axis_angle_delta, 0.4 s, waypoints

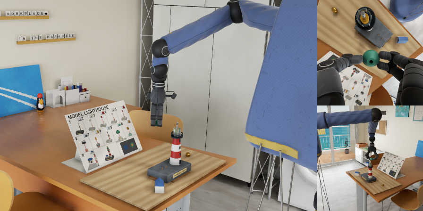R 767 -86 257, 1 0 -100, -64 77 -1, 36, tips 0 -29 158, 15 29 160, -15 29 159. Base. Camera -431 1226 834, 65 -71 -26, -73 -68 4

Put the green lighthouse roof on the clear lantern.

position: -5.0 -6.5 2.7; rotation: -0.22 0.97 -0.05 0.8; gripper: 2.2; thumb: 0.0 0.7 -0.2; index: 0.0 -0.6 -0.2; middle: 0.0 -0.4 -0.1
base: 0.0 0.0 0.0
